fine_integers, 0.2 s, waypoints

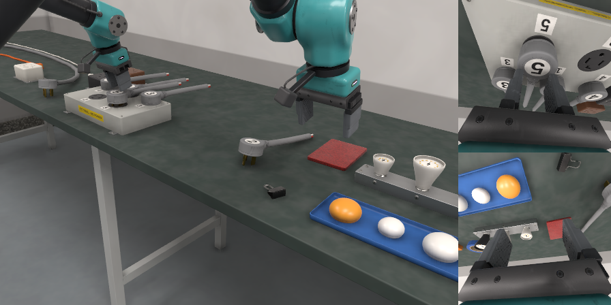R 667 -507 181, 25 -7 -97, 26 97 0, 80. L 848 129 112, 25 -6 -97, 24 97 0, 35. Camera -27 -646 432, 82 39 -43, 45 -89 3
66654,-50742,18084,3721,28592,-500,7987,84823,12889,11198,3479,28582,-467,3485

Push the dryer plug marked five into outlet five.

66649,-50752,18086,3721,28592,-500,7987,84823,12888,11148,3481,28576,-466,3010
